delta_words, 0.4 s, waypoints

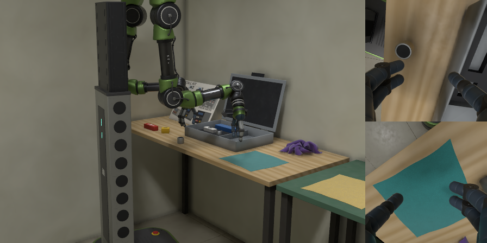R 276 579 2183, 0 100 1, -16 -1 99, 66, tips 0 -42 145, 12 41 147, -12 41 147. L 33 598 2550, 0 100 1, 73 -1 69, 63, tips 0 41 145, 12 -39 146, -12 -40 146. Base. Camera 712, 0 23 97, 100 0 0

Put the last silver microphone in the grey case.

R right 0 tipaway 0 open 1t500500500i500500500m500500500 L left 43 down 30 near 24 cw 6 open 1t500500500i500500500 B500500500
